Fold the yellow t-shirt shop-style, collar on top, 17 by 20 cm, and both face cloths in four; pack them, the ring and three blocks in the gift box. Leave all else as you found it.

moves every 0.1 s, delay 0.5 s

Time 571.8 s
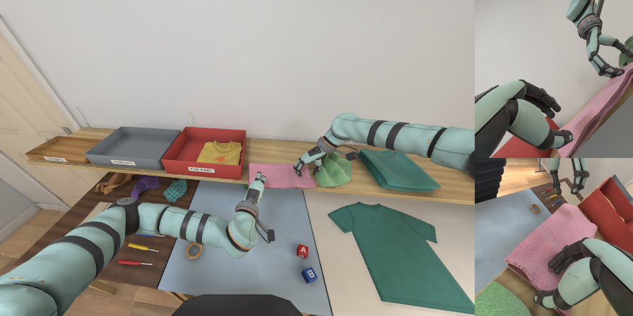C540 R567612354514599498401514506038t512514604i517566605m503565605e610546291 L519608336524562575481579441030t512482605i518439605m504439605e430594298 E500540

R500500499501500505500i500499500m500499500
hold
R499499499500500501500
Ri499499499
hold
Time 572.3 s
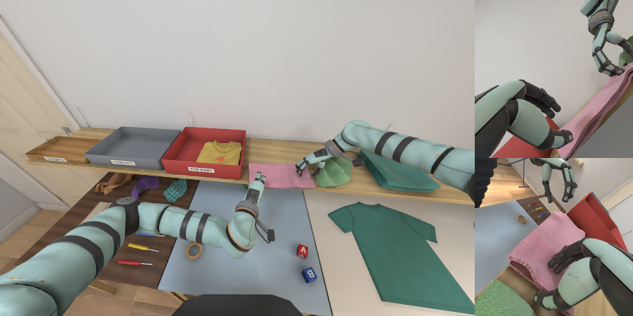C540 R568613354494600501400494507039t512514604i518566606m503565605e614556287 L519608336524562575481579441030t512482605i518439605m504439605e430594298 E500540

hold
hold
R499499498
R499500498
hold
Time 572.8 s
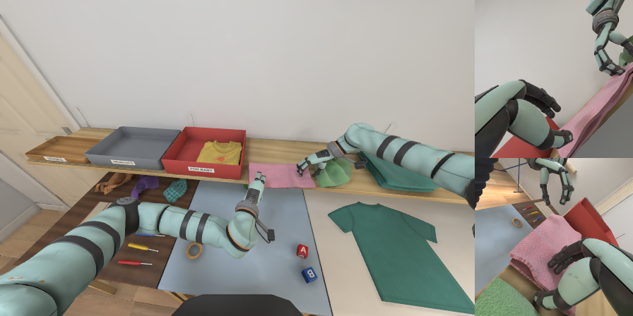C540 R568613354490599501401490507038t512514604i518564605m503564605e614557287 L519608336524562575481579441030t512482605i518439605m504439605e430593298 E500540

hold
R498500499i501500500m500501500
hold
Rm500501501
R499500499
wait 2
Rt500505500i500496500m500495500
hold
Ri500496500m500494500
Rt500504500i500496500m500494500
Rt500504500i500496500m500495500
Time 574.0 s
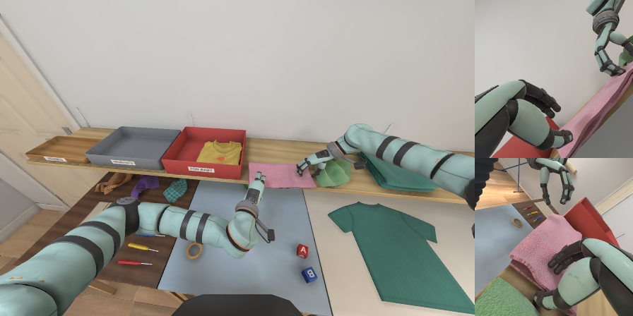C540 R568613354490599501401490507038t512514604i518564605m503564605e614557287 L519608336524562575481579441030t512482605i518439605m504439605e430593298 E500540

Rt500504500i500496500m500494500
R500501499t500504500i500496500m500494500
Rt500505500i500496500m500494500
Ri500496500m500494500
Rt500505500i500496500m500494499
Rt500505500i500496500m500498499
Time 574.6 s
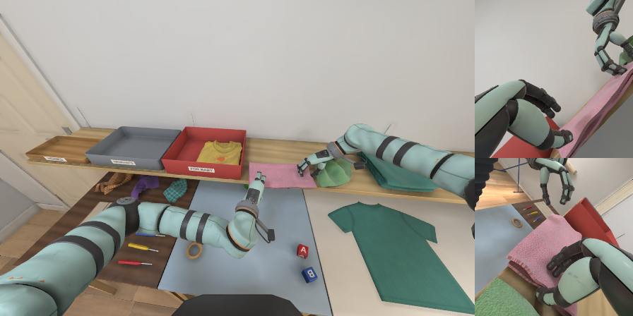C540 R568613354489599501401489507026t513520605i518559605m503558606e615557287 L519608336524562575481579441030t512482605i518439605m504439605e430593298 E500540

Rt500505500i500496500
Rt500505500i500495500
Rt500506500i500495500
Rt500506500i500494500m500500501
Rt500507499i500498499
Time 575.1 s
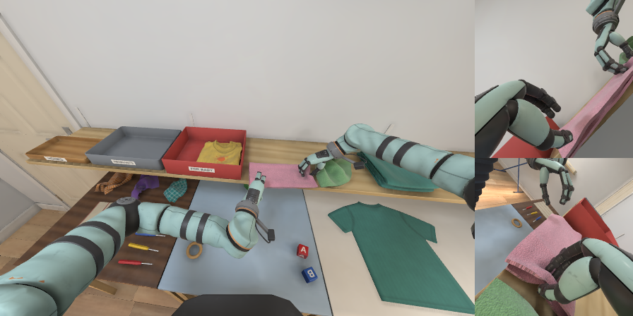C540 R568613355489599501401489507014t513526605i518554605m503552606e615557287 L519608336524562575481579442030t512482605i518439605m504439605e430593298 E500540

Rt500508499 L499499499
R500501498t500508499
Rt500508498i499494499m500498499
Rt502517493i499486496m500494498
Rt503527486i499480492m501490496
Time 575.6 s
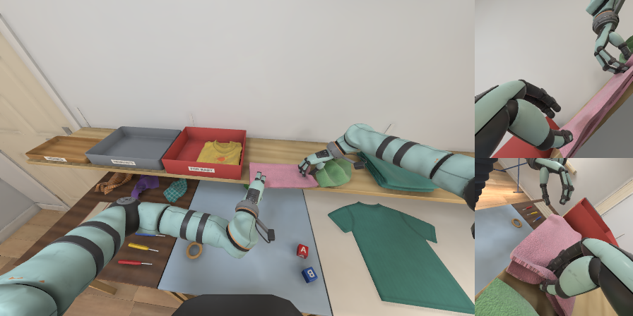C540 R568613355489599501401489507008t513531606i518551606m503552605e614557287 L519608336524562575481579442030t512482605i518439605m504439605e430593298 E500540

Rt504530484i499478490m501488495
R500501499
Rt503528485i496481492
Ri499480491m500490496
hold
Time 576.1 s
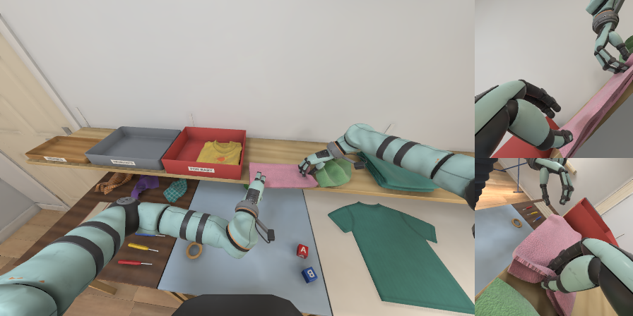C540 R568613354489599501401489507004t513535605i518551606m503552605e614557287 L519608336524562575481579441030t512482605i518439605m504439605e430594298 E500540

hold
hold
hold
hold
hold
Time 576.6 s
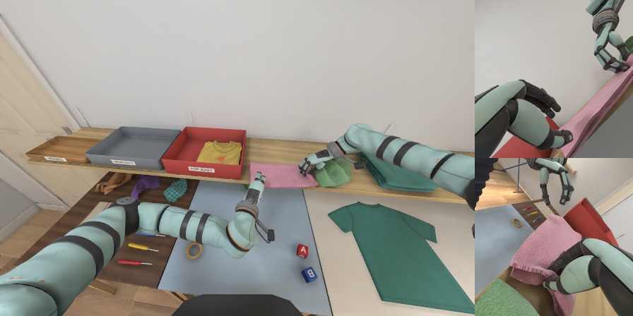C540 R568613355489599501401489507002t511535605i516549606m504550605e614557287 L519608336524562575481579442030t512482605i518439605m504439605e430594298 E500540

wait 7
R500500499
hold
hold
R499497499
R498496499
R498493499500500499500e500502499
R497490498500501498500e500502501
R495488498e500499500
R494487498500500498500e499498501
R494487498e498499503
R494487499500500498500e498499502
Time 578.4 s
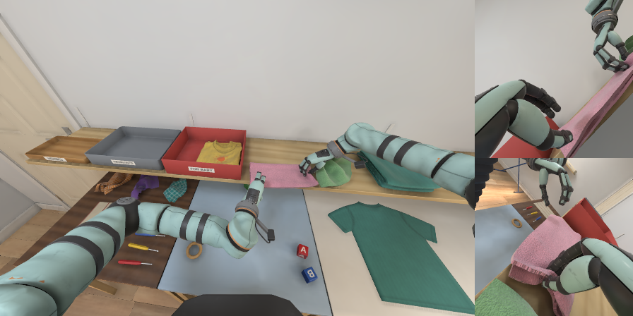C540 R568613354490599501401490507002t512535605i517549606m504550605e614557287 L519608336524562575481579441030t512482605i518439605m504439605e430594298 E500540

R494488499
R494489499500500499500
R495491499
R496493499500500499500
hold
